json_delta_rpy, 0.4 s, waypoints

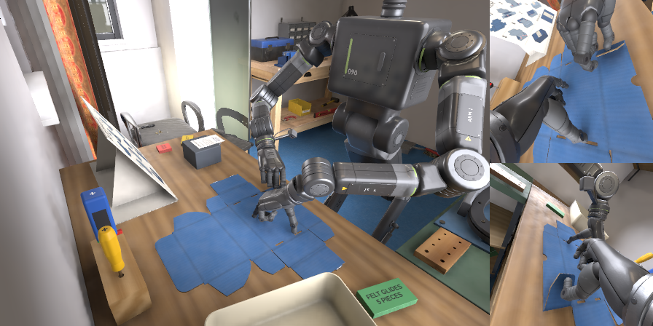R 413 5 36, 14 30 -94, 39 86 33, 29, tips 16 17 107, 16 78 107, 6 44 74, -10 40 66, -21 39 60. L 495 86 11, 1 1 -100, -42 91 0, 76, tips 14 15 121, 15 -109 122, 6 -43 75, -10 -40 66, -21 -39 59. Base. Camera 897 515 553, -50 -70 -51, -82 58 0

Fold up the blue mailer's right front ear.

{"right": {"position": {"x": 0.6, "y": 2.0, "z": 8.6}, "rotation": {"roll": -0.6, "pitch": 0.1, "yaw": 0.0}, "thumb": {"thumb_x": 0.5, "thumb_y": -0.4, "thumb_z": -0.6}, "index": {"index_x": -0.5, "index_y": 0.0, "index_z": -0.3}, "middle": {"middle_x": 0.0, "middle_y": 0.0, "middle_z": -0.7}, "ring": {"ring_x": -0.1, "ring_y": 0.1, "ring_z": 0.5}, "little": {"little_x": 0.3, "little_y": 0.0, "little_z": 0.1}}, "left": {"position": {"x": -3.7, "y": -0.2, "z": -12.1}, "rotation": {"roll": -0.6, "pitch": 0.3, "yaw": 0.3}, "grip": 0.63, "thumb": {"thumb_x": 5.1, "thumb_y": -7.1, "thumb_z": 1.8}, "index": {"index_x": 1.0, "index_y": 4.6, "index_z": 2.1}, "middle": {"middle_x": 0.0, "middle_y": 0.0, "middle_z": -0.1}, "ring": {"ring_x": -0.1, "ring_y": 0.0, "ring_z": 0.1}, "little": {"little_x": 0.1, "little_y": 0.0, "little_z": 0.0}}, "base": {"forward": 0.0, "left": -0.1, "turn_left": 0.0}}
